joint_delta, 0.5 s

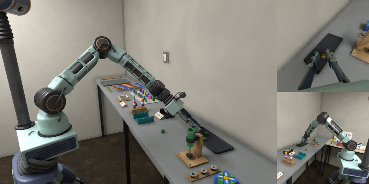R joints -10 50 -42 99 141 -4 86, 626 -355 64, 40 -63 -66, -84 -54 0, 27. Torso joints 320. Base. Camera -106 -868 516, 56 77 -30, 80 -59 -3

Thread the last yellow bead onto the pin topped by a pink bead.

R511542500476506517514500 B500500500
